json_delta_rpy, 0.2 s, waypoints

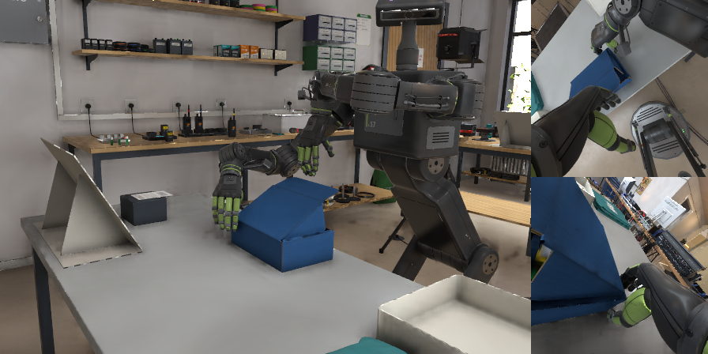R 554 -59 835, 10 18 -98, 45 87 21, 52, tips 15 13 124, 21 81 126, 4 81 125, -12 82 121, -27 83 109. L 289 -48 992, -47 -5 -88, -88 -9 48, 81, tips 15 1 125, 21 -95 126, 4 -95 126, -13 -96 122, -28 -95 107. Base. Camera 1013 1016 1202, -45 -87 -20, -89 46 1

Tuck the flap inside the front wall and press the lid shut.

{"right": {"position": {"x": 0.0, "y": -0.4, "z": -0.2}, "thumb": {"thumb_x": -0.2, "thumb_y": -0.3, "thumb_z": 0.0}, "index": {"index_x": 0.0, "index_y": -0.4, "index_z": 0.0}, "ring": {"ring_x": -0.1, "ring_y": 0.7, "ring_z": 0.0}}, "left": {"position": {"x": -10.7, "y": -3.6, "z": -17.8}, "rotation": {"roll": 0.0, "pitch": 0.7, "yaw": 0.1}, "thumb": {"thumb_x": 0.1, "thumb_y": -0.3, "thumb_z": 0.0}, "index": {"index_x": 0.0, "index_y": 0.3, "index_z": 0.0}, "ring": {"ring_x": 0.0, "ring_y": 0.4, "ring_z": 0.0}, "little": {"little_x": -0.4, "little_y": -1.0, "little_z": -0.3}}}
